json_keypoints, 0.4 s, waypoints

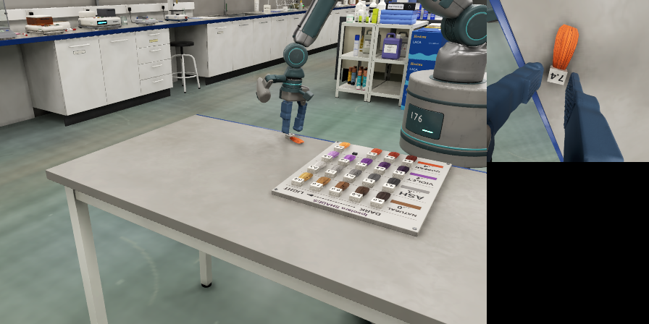R 566 -207 34, 8 1 -100, 100 5 8, 35. Base. Camera 1277 928 478, -40 -83 -39, -90 43 0
{"arm": {"points": [556.3, -207.7, 153.4, 539.2, -208.3, 31.6, 593.7, -205.6, 36.2]}, "base": [0.0, 0.0, 0.000]}

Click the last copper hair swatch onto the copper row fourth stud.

{"arm": {"points": [556.5, -206.7, 132.5, 539.7, -207.4, 10.6, 594.2, -204.5, 15.4]}}
